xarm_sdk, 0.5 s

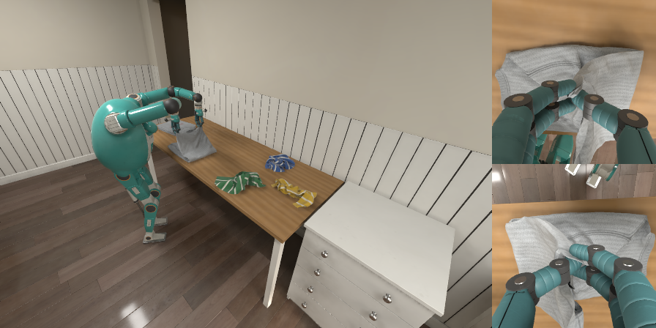R 323 65 1003, 0 -1 -100, -52 85 -1, 0, tips 0 0 141, 12 3 144, -12 2 144. L 508 184 1006, 0 -1 -100, 53 -85 1, 0, tips 0 6 143, 12 -5 145, -12 -4 144. Base. Camera 460 -1532 1666, 23 82 -52, 97 -24 5
right.set_servo_cartesian([322.7, 65.0, 1003.1, -179.6, -0.2, -148.5])
right.set_gripper_position(0)
right.move_thumb(0.0, 0.2, 141.1)
right.move_index(11.5, 3.3, 144.1)
right.move_middle(-11.5, 1.6, 144.4)
left.set_servo_cartesian([508.1, 184.4, 1005.8, 179.4, 0.1, 32.0])
left.set_gripper_position(0)
left.move_thumb(0.0, 6.0, 142.7)
left.move_index(11.5, -5.5, 144.9)
left.move_middle(-11.5, -4.4, 144.3)
base.move(0.0, 0.0, 0.0)

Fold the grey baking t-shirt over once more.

right.set_servo_cartesian([326.6, 58.2, 1003.0, -179.6, -0.2, -148.5])
right.move_thumb(0.0, 19.2, 127.4)
right.move_index(11.5, -14.3, 134.8)
right.move_middle(-11.5, -14.6, 134.0)
left.set_servo_cartesian([512.3, 177.6, 1005.6, 179.4, 0.1, 32.0])
left.move_thumb(0.0, -17.3, 127.9)
left.move_index(11.5, 14.3, 134.0)
left.move_middle(-11.5, 14.2, 134.4)
base.move(-3.7, 5.5, 0.0)
